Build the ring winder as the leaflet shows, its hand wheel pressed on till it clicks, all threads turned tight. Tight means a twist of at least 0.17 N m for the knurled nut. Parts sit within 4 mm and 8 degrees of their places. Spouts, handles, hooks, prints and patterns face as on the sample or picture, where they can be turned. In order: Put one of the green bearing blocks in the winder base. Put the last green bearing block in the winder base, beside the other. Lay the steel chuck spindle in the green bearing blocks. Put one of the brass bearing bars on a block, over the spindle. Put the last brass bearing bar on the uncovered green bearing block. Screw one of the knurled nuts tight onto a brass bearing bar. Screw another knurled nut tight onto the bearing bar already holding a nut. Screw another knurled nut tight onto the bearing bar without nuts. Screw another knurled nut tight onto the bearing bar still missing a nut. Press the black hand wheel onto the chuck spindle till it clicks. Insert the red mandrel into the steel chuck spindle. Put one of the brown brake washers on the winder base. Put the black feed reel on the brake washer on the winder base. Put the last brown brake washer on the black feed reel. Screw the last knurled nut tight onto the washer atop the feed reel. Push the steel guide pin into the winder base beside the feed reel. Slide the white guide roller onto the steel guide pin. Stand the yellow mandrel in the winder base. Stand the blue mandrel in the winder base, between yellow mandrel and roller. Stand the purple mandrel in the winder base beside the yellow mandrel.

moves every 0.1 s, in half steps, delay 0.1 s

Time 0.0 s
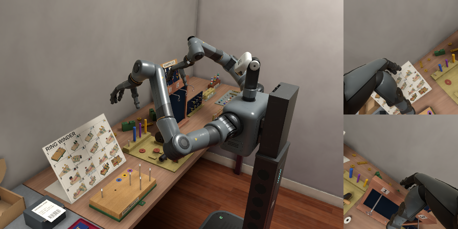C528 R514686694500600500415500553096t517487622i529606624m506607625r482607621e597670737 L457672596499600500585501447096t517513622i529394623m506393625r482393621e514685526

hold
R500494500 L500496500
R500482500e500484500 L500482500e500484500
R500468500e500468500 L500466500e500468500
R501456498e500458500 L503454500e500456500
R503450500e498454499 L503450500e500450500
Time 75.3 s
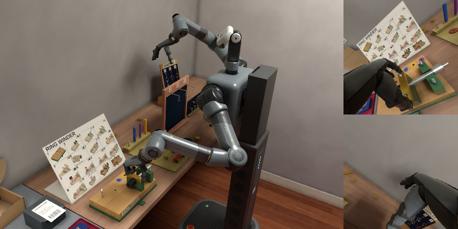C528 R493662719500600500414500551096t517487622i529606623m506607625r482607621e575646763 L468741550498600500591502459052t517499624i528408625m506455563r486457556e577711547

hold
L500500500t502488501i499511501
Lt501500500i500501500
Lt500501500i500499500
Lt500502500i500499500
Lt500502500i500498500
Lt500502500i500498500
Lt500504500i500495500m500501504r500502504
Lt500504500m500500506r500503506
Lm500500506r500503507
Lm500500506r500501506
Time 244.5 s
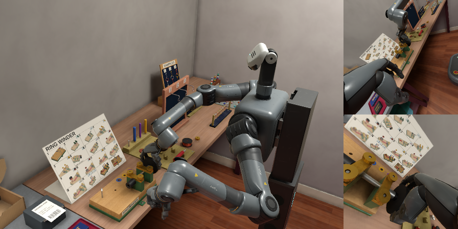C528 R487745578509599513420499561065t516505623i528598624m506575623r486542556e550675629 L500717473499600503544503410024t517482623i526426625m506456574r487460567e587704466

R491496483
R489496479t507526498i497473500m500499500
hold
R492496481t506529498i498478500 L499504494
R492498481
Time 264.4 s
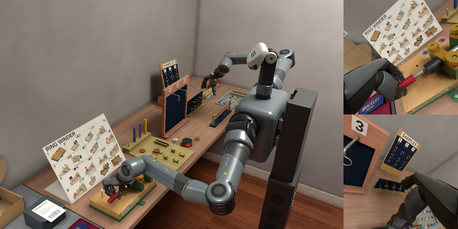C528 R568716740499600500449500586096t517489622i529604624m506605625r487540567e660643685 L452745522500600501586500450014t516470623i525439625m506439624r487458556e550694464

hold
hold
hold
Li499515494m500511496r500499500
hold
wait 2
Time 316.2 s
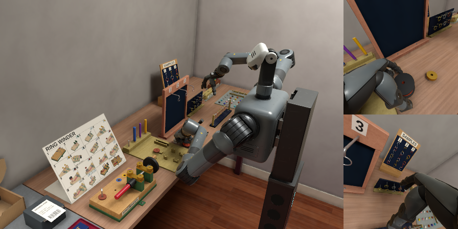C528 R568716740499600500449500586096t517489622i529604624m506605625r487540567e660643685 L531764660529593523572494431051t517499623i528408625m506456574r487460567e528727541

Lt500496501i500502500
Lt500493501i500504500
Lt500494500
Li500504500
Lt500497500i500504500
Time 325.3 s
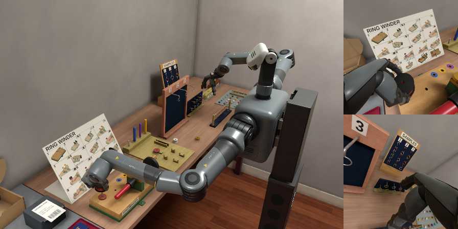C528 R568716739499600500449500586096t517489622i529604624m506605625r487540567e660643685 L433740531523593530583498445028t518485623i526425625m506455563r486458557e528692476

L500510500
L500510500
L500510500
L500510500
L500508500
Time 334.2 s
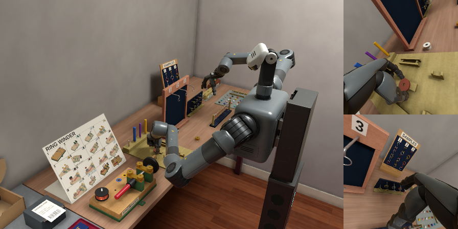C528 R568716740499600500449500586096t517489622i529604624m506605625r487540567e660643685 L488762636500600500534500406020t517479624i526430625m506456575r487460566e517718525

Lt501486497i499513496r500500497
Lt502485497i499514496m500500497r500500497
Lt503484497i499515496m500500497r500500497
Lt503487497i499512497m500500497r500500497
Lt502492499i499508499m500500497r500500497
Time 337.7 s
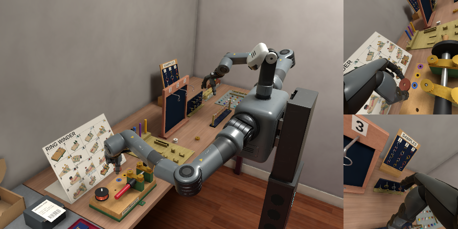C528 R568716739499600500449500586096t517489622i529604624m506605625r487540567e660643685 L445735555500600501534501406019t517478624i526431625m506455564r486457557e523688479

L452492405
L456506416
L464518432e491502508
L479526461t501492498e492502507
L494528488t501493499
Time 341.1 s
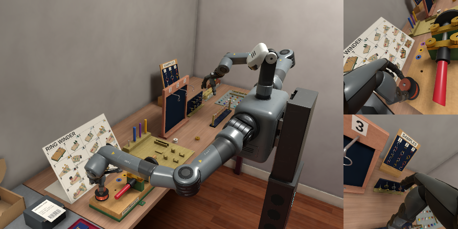C528 R568716739499600500449500586096t517489622i529604624m506605625r487540567e660643685 L433744532500600500534500406019t517478624i526431625m506455564r487458557e522690480

L500512500
L500510500t501492499
L500500500t501490498i499509498
Lr500499499
L498500499
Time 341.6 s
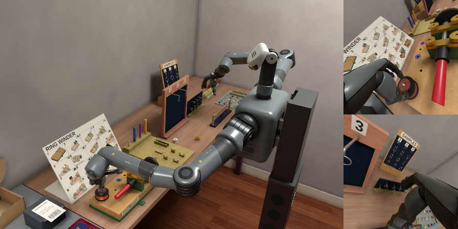C528 R568716740499600500449500586096t517489622i529604624m506605625r487540567e660643685 L433745532500600500534500406019t517478624i526431625m506455564r487458557e522690481

hold
hold
hold
Lt501493499i499507499
hold
hold
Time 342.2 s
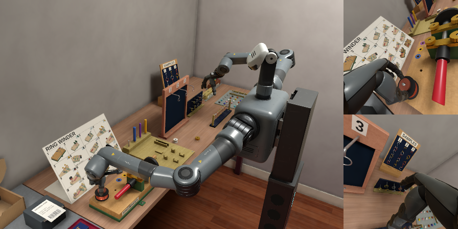C528 R568716739499600500449500586096t517489622i529604624m506605625r487540567e660643685 L433745532500600500534500406019t517478623i526431625m506455564r486457557e522690481

Lt502493499
hold
hold
hold
hold
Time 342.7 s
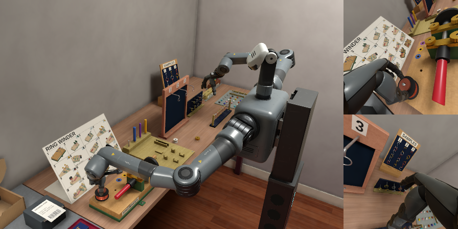C528 R568716739499600500449500586096t517489622i529604624m506605625r487540567e660643685 L433745532500600500534500406019t517478624i526431625m506455564r486457557e522690481

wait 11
L500502497503500500500
L500502497504500501500
L501502498i499508498r500501501
L503502500t501491498i499510497
L502502501t502489498i499511497
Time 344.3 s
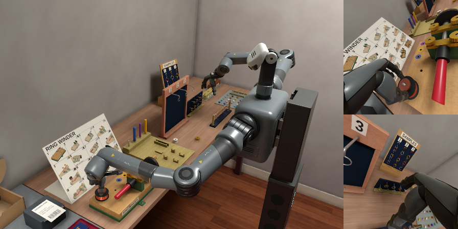C528 R568716740499600500449500586096t517489622i529604624m506605625r487540567e660643685 L433745532500600502534502406019t517478624i526431625m506455564r486457557e523691481

L499502502t502487498i499512497r500499499
Lt503486497i499513496
L497504500t503484497i499515496
hold
L498504499
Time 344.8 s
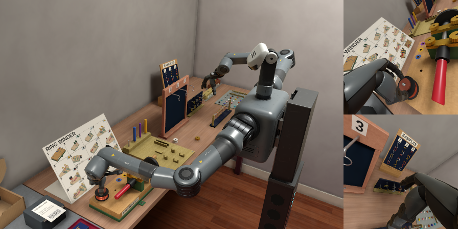C528 R568716739499600500449500586096t517489622i529604624m506605625r487540567e660643685 L433745532500600502534502406018t517478623i525432625m506455564r486457556e522691481

hold
L500504500
L500508500
L500510500
hold
hold
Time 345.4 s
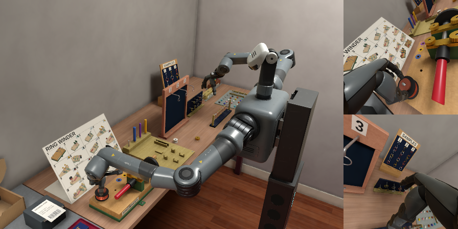C528 R568716740499600500449500586096t517489622i529604624m506605625r487540567e660643685 L433745532500600502534502406018t517477624i525432625m506455564r486457556e522691481

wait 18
L499506502
L500504503
L500502503500500500500
L498502503
L497502500
hold
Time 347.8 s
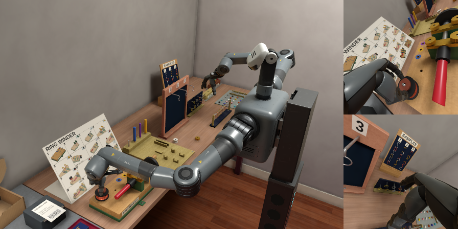C528 R568716739499600500449500586096t517489622i529604624m506605625r487540567e660643685 L433745532500600501534501406018t517478624i525432625m506455564r486457556e522691481

L498502499
L500504497
L501504498
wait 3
L499508502
L499510502
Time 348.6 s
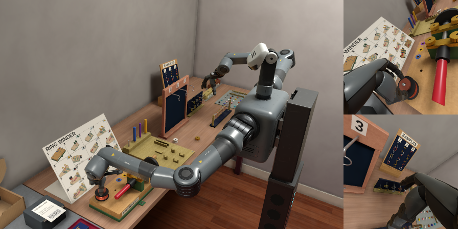C528 R568716740499600500449500586096t517489622i529604624m506605625r487540567e660643685 L433745532500600501534501406018t516477624i525432625m506455564r486457556e522691481

L500512500
hold
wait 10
Lt504485496
hold
hold
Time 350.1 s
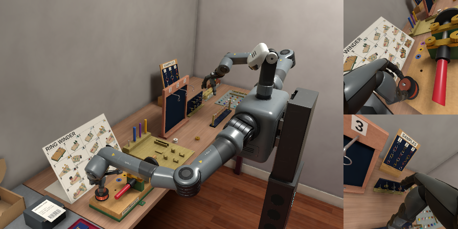C528 R568716740499600500449500586096t517489622i529604624m506605625r487540567e660643685 L433745532500600501534501406018t516477624i525432625m506455564r486457556e522691481

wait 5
L500510500
L500504500
L498500499503500500500
L498496499
L500498500
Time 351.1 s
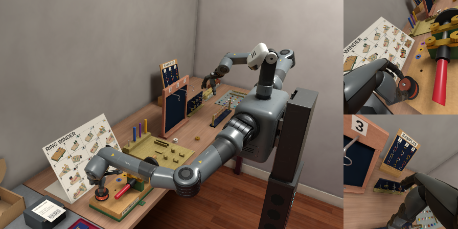C528 R568716739499600500449500586096t517489622i529604624m506605625r487540567e660643685 L433745532500600502534502406018t517477623i525432625m506455564r486457556e522691481

L501504498t503489498i499511497m500500499
L501510498t502494499i499506498
L500510500t502493499i499507498
L500512500t502491499i499510498
Lt502489498i499511497
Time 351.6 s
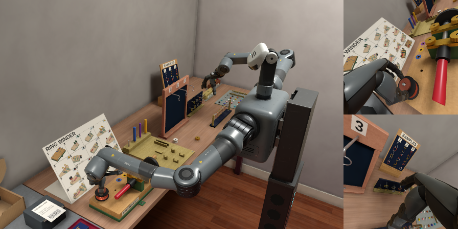C528 R568716740499600500449500586096t517489622i529604624m506605625r487540567e660643685 L433745532499600502534502406019t518478623i526431625m506455563r486457556e522691481

L498502499t503488498i499513497
Lt503487498i499513496
hold
Lt501487498
hold
hold
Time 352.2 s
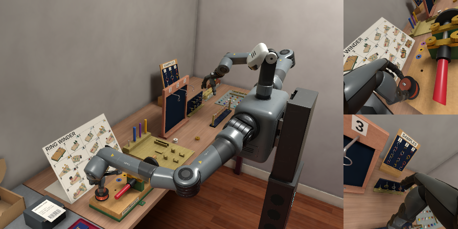C528 R568716739499600500449500586096t517489622i529604624m506605625r487540567e660643685 L432745532500600502534502406018t518478624i525432624m506455563r486457556e522691481

Lt502486497i499513496
Lt502484497i499515496
hold
hold
hold
hold
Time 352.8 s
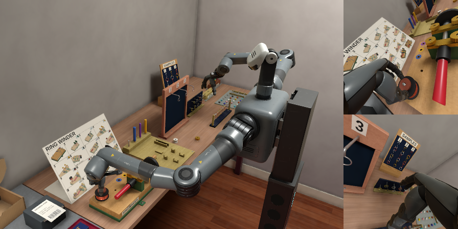C528 R568716740499600500449500586096t517489622i529604624m506605625r487540567e660643685 L433745532500600502534502406018t518477624i525432625m506455563r486457556e522691481

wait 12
L500504500
L501504498
L500504497497500500500
L501504498
hold
L502504501
L499504502
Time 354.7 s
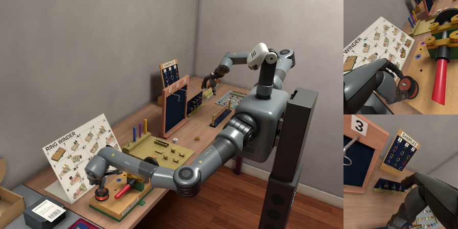C528 R568716740499600500449500586096t517489622i529604624m506605625r487540567e660643685 L433745532500600501534501406017t517477624i525431625m506455563r486457556e522691481

hold
L497504500
hold
L498504499
hold
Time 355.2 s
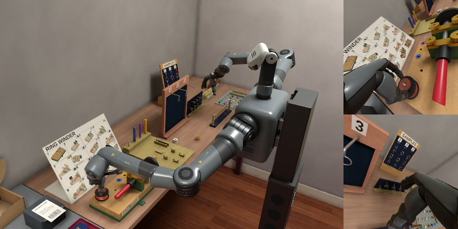C528 R568716740499600500449500586096t517489622i529604624m506605625r487540567e660643685 L433745532500600501534501406018t517477624i525432625m506455563r486457556e522691481

L501506498
L500510500
L500514500
hold
L497502500
L498502499
hold
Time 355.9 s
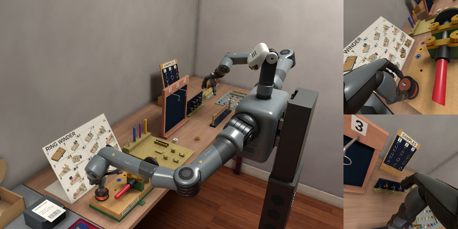C528 R568716740499600500449500586096t517489622i529604624m506605625r487540567e660643685 L433745532500600501534501406017t517477624i525432625m506455563r486457556e522691481

hold
hold
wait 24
Lt502488498i499512497
Lt501495499i500505499
Lt500501500i500499500
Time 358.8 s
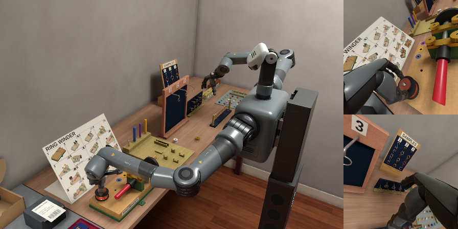C528 R568716740499600500449500586096t517489622i529604624m506605625r487540567e660643685 L433745532500600501534501406017t517477624i525432625m506455563r486457556e522691481

Li500499500
Lt500502500i500499500
Lt500503500i500498500
Lt500506500i500495500m500500501r500501501
Lt500508500i500493500m500501505r500501505
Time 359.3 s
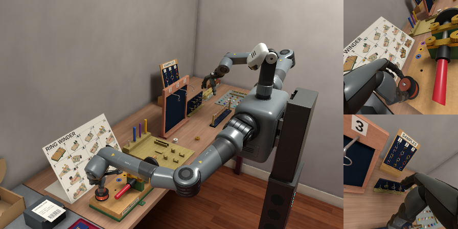C528 R568716740499600500449500586096t517489622i529604624m506605625r487540567e660643685 L433745532500600501534501406021t517479623i526428625m506455563r486457556e522691481

Li500493500m500502507r500503506
Lt500503500i500497500m500502507r500502507
L500498500t500499500i500501500m500500506r500501505
L500488500m500499505r500500504
L502474504t500497500i500502500
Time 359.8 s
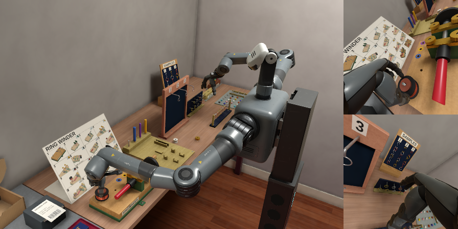C528 R568716739499600500449500586096t517489622i529604624m506605625r487540567e660643685 L433746532500600501534501406029t517485624i526423625m506457572r487460565e522691481

L513466525500502500500t501496500i500503500
L528468552t500499500i500501500m500500501
L540478576500504500500
L549488591500506500500
L551494595500506500500
